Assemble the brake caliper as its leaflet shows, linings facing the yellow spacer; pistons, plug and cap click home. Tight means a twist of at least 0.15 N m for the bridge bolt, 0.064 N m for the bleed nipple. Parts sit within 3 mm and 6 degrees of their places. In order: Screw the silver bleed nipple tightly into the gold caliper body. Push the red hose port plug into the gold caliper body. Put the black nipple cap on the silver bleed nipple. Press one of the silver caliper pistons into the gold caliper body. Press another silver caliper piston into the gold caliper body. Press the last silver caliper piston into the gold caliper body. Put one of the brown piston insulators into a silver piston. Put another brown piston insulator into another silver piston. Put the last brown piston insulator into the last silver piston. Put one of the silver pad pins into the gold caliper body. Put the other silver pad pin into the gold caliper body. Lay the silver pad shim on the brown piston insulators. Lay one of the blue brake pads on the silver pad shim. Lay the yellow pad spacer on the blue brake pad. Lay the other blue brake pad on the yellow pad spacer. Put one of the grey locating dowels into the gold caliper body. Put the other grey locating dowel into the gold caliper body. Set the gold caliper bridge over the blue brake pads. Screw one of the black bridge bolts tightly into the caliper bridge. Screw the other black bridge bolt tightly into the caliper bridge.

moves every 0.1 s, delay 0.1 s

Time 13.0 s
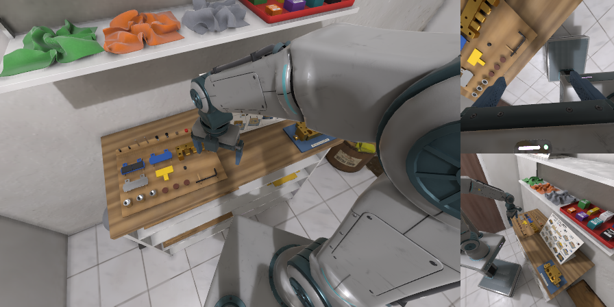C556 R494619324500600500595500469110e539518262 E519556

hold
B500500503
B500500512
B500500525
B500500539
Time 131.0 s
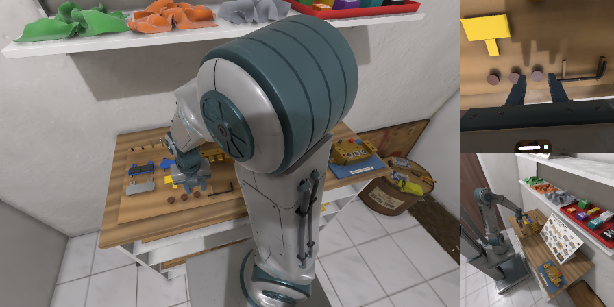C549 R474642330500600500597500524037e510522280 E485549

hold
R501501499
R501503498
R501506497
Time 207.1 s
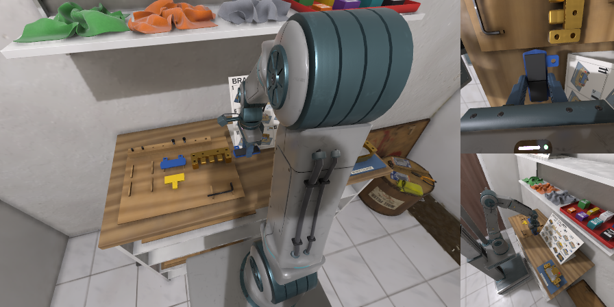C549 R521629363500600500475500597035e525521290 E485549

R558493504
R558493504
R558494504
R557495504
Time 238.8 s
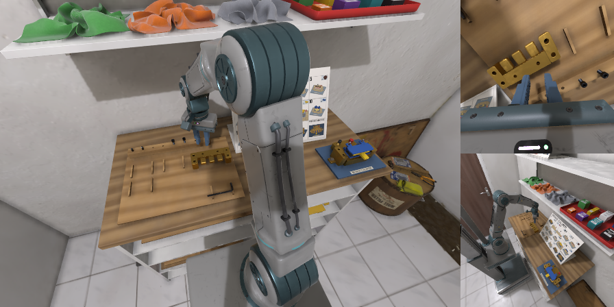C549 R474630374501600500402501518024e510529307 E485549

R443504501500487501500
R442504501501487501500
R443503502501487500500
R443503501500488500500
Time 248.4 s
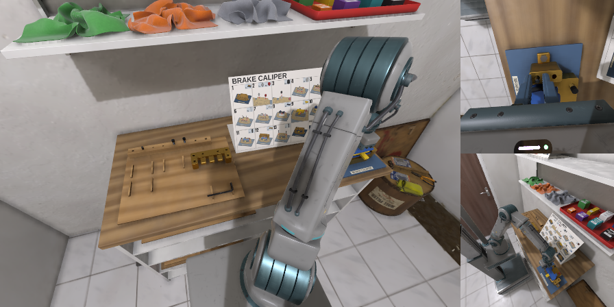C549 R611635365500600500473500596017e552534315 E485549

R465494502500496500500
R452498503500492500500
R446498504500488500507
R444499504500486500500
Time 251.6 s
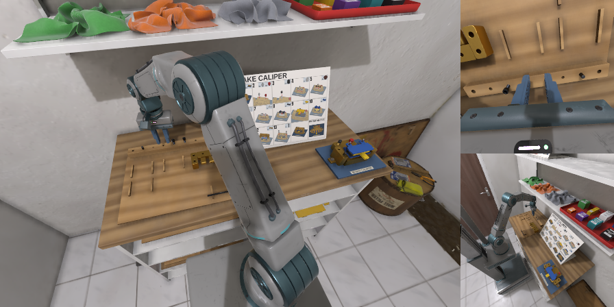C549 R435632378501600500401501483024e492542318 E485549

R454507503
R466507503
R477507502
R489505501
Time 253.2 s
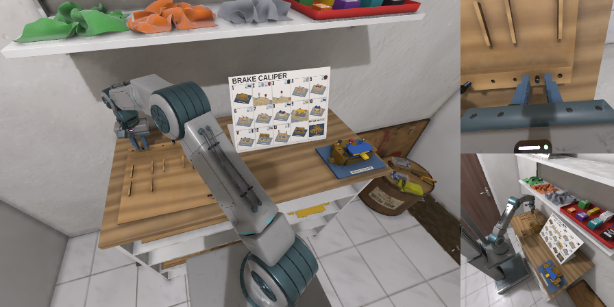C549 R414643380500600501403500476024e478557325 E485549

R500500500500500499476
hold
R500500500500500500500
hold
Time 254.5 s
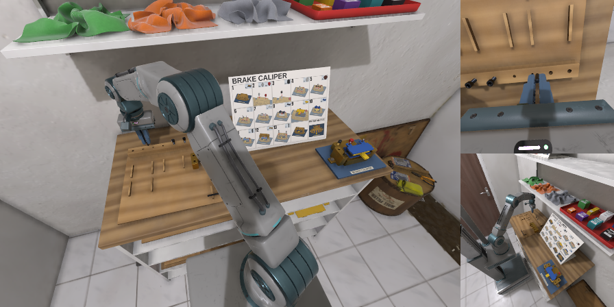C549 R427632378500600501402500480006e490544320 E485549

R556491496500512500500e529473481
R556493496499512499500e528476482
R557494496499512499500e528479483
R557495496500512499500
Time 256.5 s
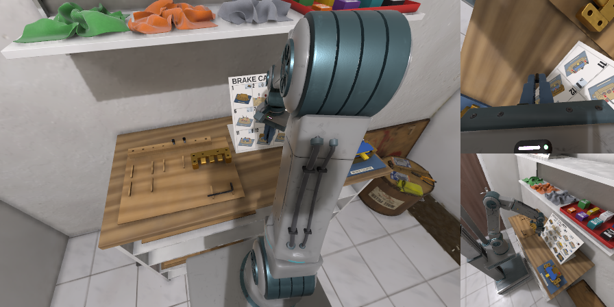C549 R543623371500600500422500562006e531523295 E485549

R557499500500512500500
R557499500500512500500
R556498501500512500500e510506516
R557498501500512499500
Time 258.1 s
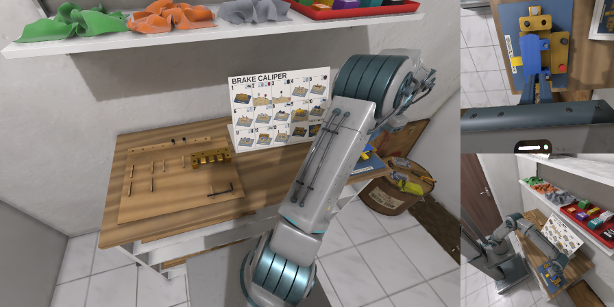C549 R636625373500600500473500596006e567547325 E485549

R518515501
R507510501
hold
hold
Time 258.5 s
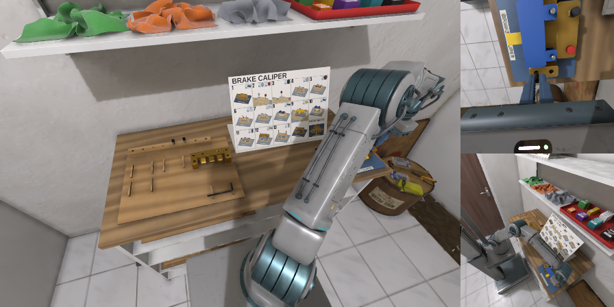C549 R643630374500600500473500596006e571551327 E485549

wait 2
R500500499
R500502498
R500503498
R500505499
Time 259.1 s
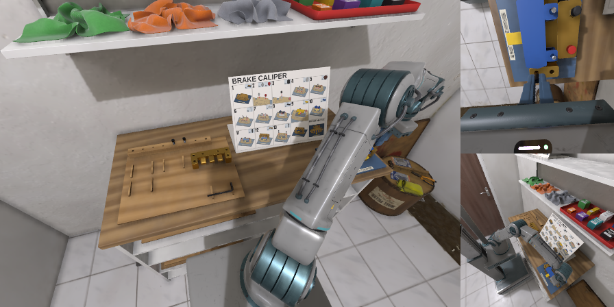C549 R643631373501600500473500596006e571551326 E485549

R500506499
R500506500
R500505500
R500506500
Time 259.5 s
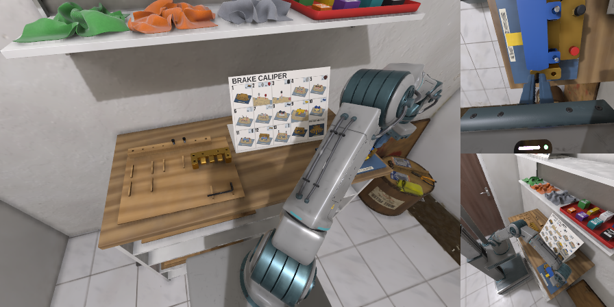C549 R643633373501600500473500596006e571551327 E485549

R500506500
R500506500
R499505500
hold
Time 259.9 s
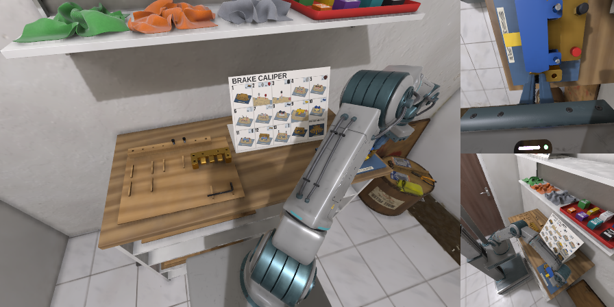C549 R643635373500600500473500596006e572552327 E485549

hold
R500501500
R500500500499499501511
hold
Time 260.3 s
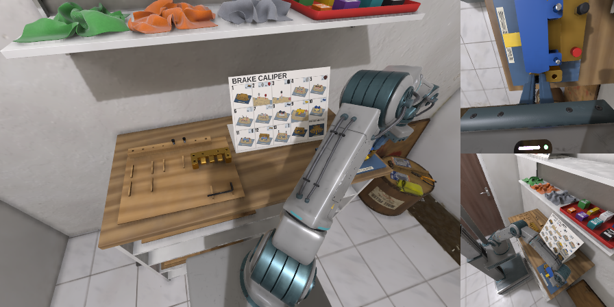C549 R643635373501600500473500596006e572552327 E485549

R500500500500500500500
hold
hold
hold
R500494500
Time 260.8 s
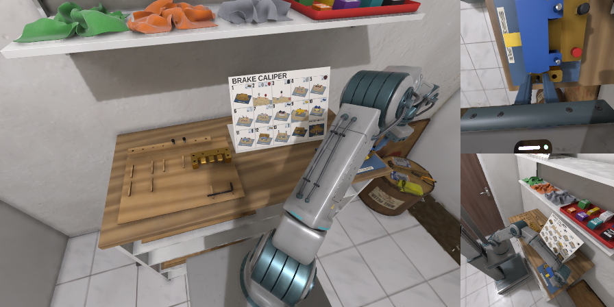C549 R643635373500600500473500596017e572552327 E485549

R498486500
R488478499
R475475499500500500540
R460478499500500500540
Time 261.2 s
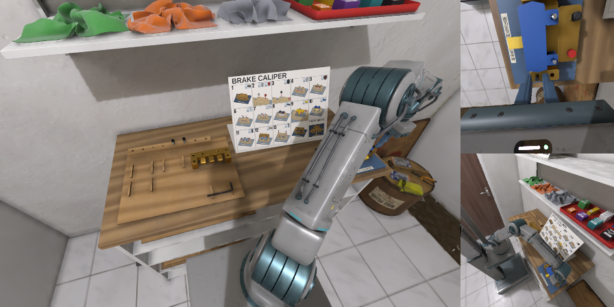C549 R639629373500600500473500596017e570549326 E485549

R449485499500500500540
R444492499500500500520
R443495498e463477485
R443497498
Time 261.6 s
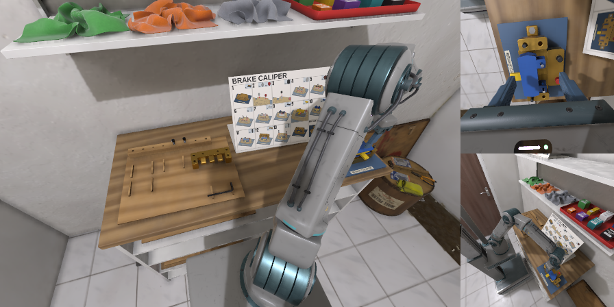C549 R619624373501600500473500596074e557538320 E485549

R443499499
R444500499500501501500
R443500499
R443501498
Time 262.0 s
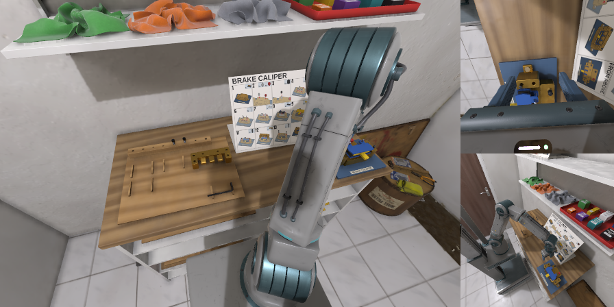C549 R596624372500600501474499596074e544530312 E485549

R443501498499500500500
R443502499
R443502499500501500500
R443502498
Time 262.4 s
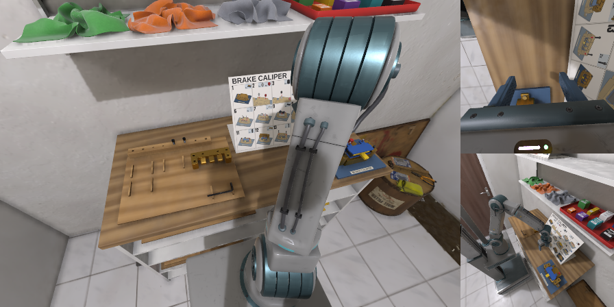C549 R572624372501600500474500597074e535526304 E485549

R444502498
R444503499
R443503499
R443503499
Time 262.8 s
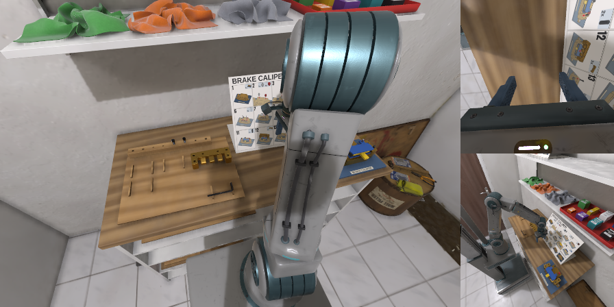C549 R549625371501600501475500597074e529523297 E485549

R443504498
R444505499500501501500
R443505498
R444506498
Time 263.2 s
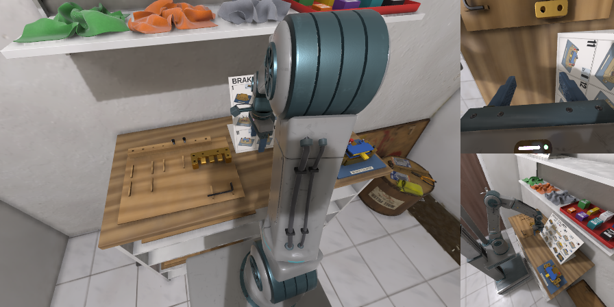C549 R525627371500600501476500597074e525523295 E485549

R444507498
R444508499e480504507
R445510499
R448512499
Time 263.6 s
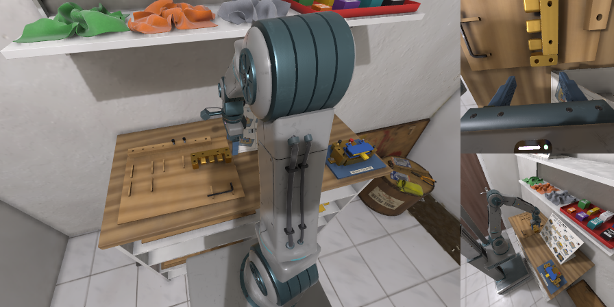C549 R499631370500600501475500597074e516524298 E485549

R456514499
R468515499
R480514499
R492509500
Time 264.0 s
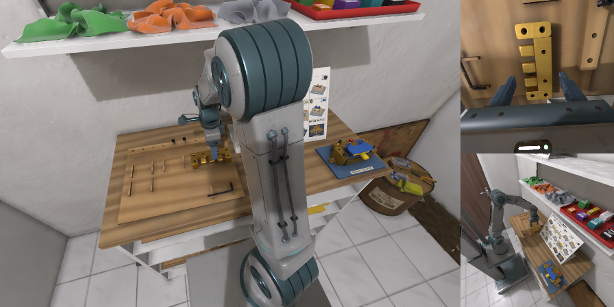C549 R485636370500600500476500597074e511527301 E485549

R498503500
hold
hold
R500506499500501500500
R500512498
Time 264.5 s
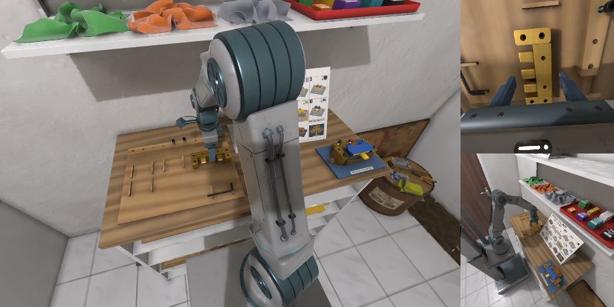C549 R484638370500600501475499597074e509527303 E485549

R500516498
R500515499
R500511500
R500507500
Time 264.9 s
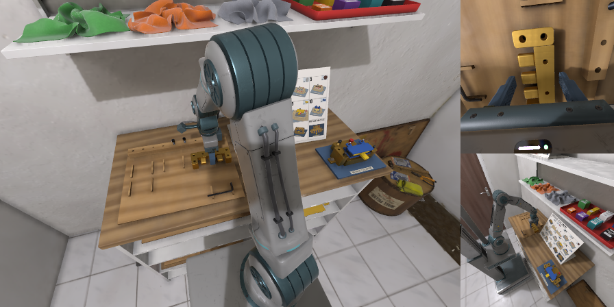C549 R484643369500600501476499597074e508529305 E485549

R500503500
hold
R500500500
R500500500500500499460
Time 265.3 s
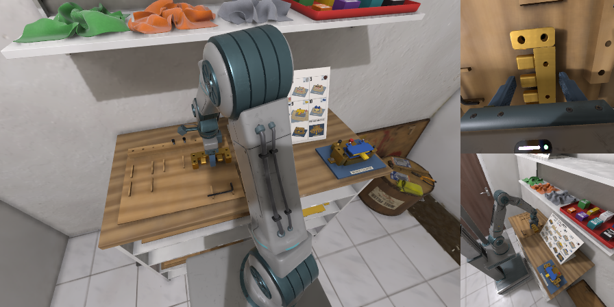C549 R484645369500600501476499597074e507529306 E485549

R500500500500500499460
R500500500500500500460
R500500500500500500490
R500500500500500500490
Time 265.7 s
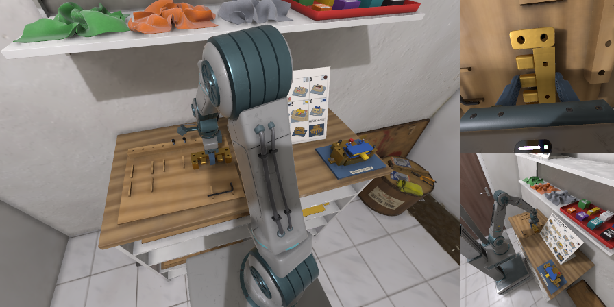C549 R484645369500600501476500597058e507529306 E485549

R500500500500500500490
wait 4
R500498500
R501495499
R507488494
R515481488
R531477486
R544478488
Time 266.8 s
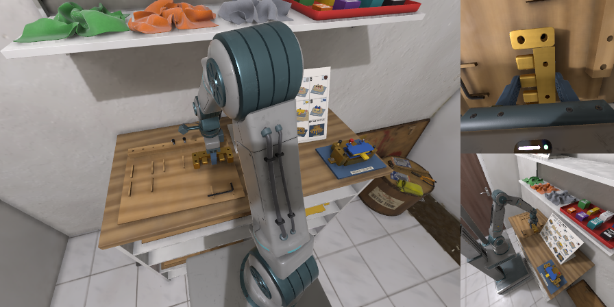C549 R487641367500600501476500597058e510527302 E485549

R553482492500499500500
R555485495
R555486498
R556486500
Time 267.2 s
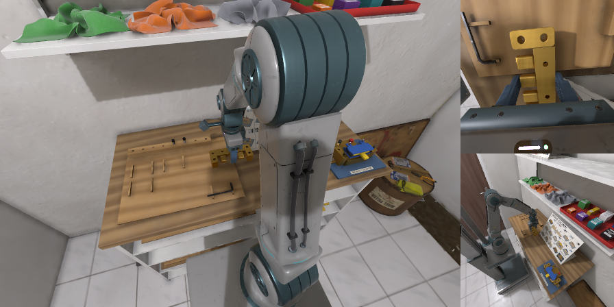C549 R507634363500600501475499597058e520523293 E485549

R556487501
R556488502
R556488503
R556487504500499500500
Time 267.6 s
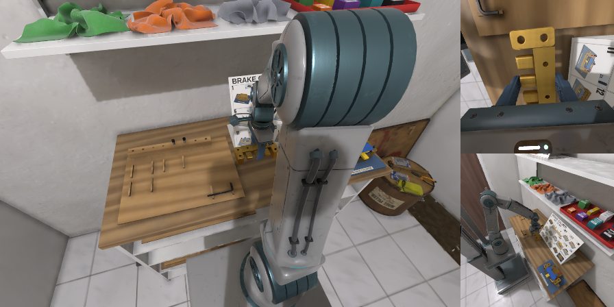C549 R530629363500600500475500597058e526521290 E485549

R556488504
R556488504
R556489505
R556489505
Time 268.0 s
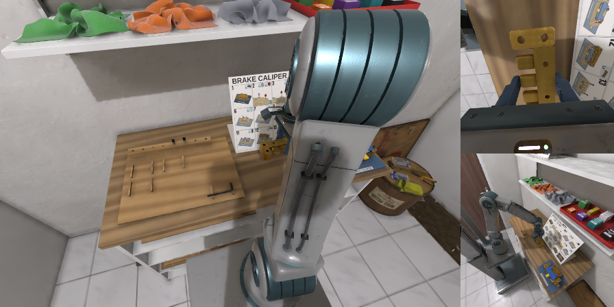C549 R553624364500600500474500597058e530522292 E485549

R556490505500500499500
R556491505e509507522
R556492506500499500500
R555493507
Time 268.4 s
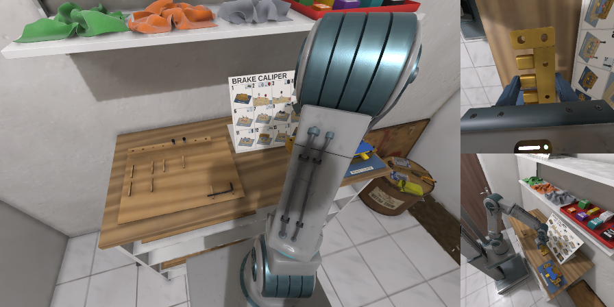C549 R576621366500600500474500597058e534524299 E485549

R557495506
R557497506
R556501507
R555504507
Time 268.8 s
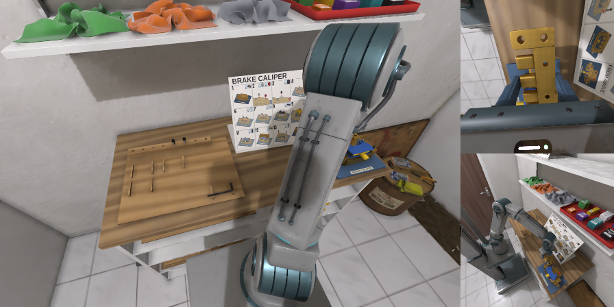C549 R600619369500600500473500596058e542529310 E485549

R551507506
R545510505
R532513503
R519513502
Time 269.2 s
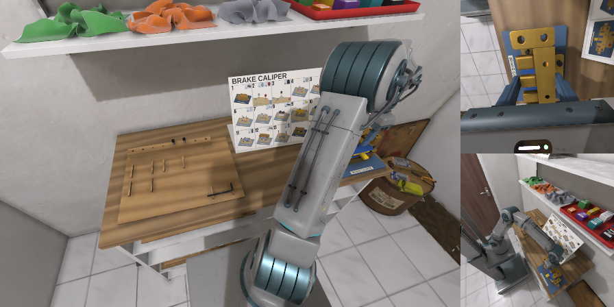C549 R621622371500600500473500596058e555538320 E485549

R508507502
R502501501500499499500
hold
R499498499500500500500
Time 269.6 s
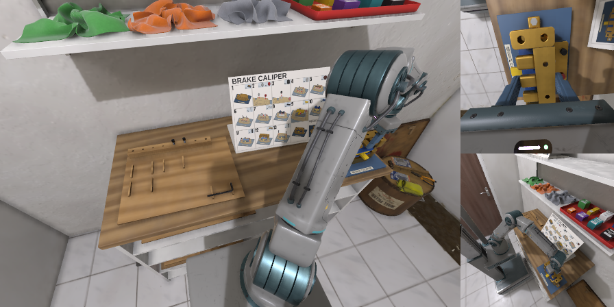C549 R626626372500600500473500596058e558541322 E485549

R499499499
R499501500
R498502501
R498503502
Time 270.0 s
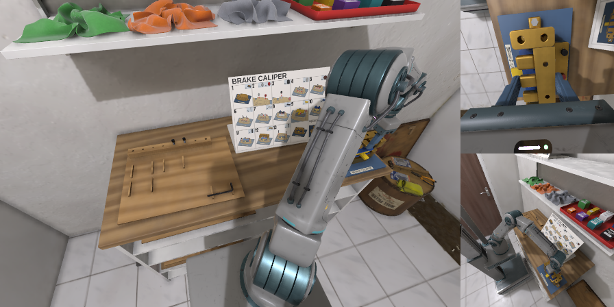C549 R626627372500600500473500596058e558541322 E485549

R499504501
R500505500e499503504
R500505499
R500505499
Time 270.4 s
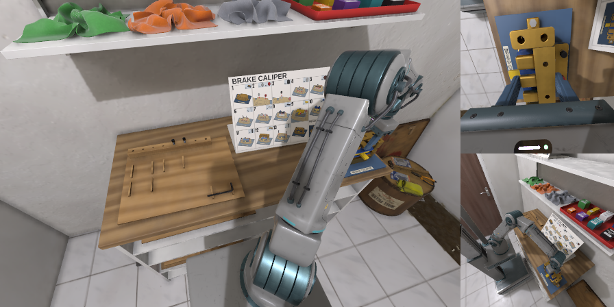C549 R625629372500600500473500596058e558541323 E485549

R500504499
R500504500
R499504500
R499504500
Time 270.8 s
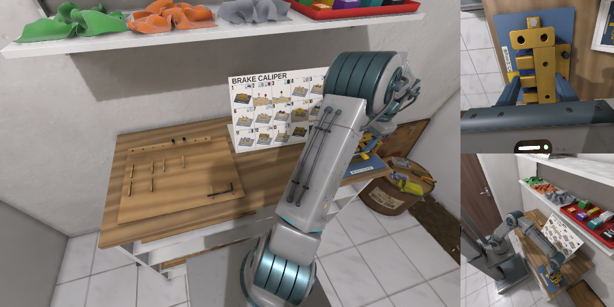C549 R626631372500600500473500596058e558542324 E485549

R500503499
hold
hold
R500502500
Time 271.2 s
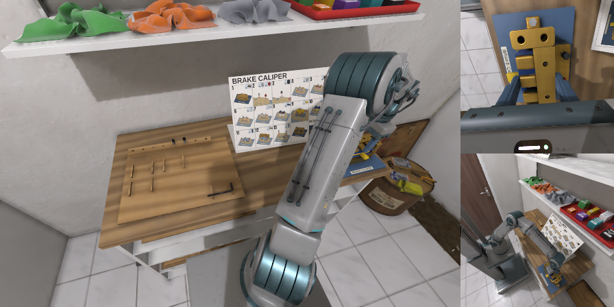C549 R626631372500600500473500596058e559542324 E485549

R500502500500500500510
hold
hold
hold
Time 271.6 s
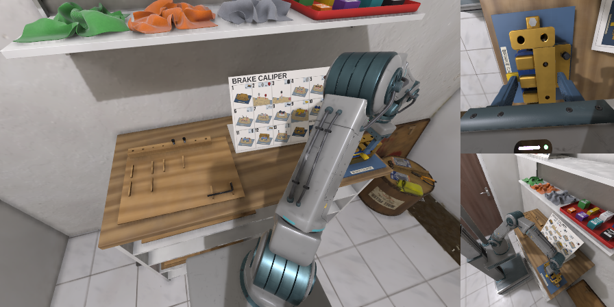C549 R626632372500600500473500596068e559542324 E485549

R499499500
hold
hold
hold
R500491500
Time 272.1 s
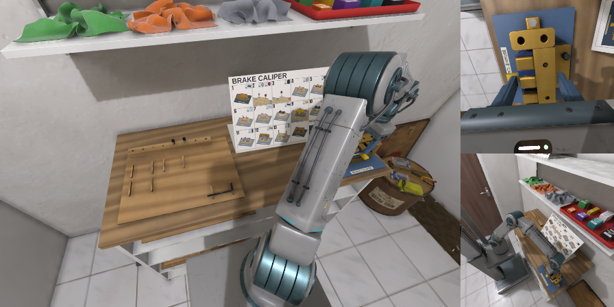C549 R625632372500600500473500596068e559542324 E485549

R497482499
R480480498500498500500
R460485497499496500461
R446490497499492500500
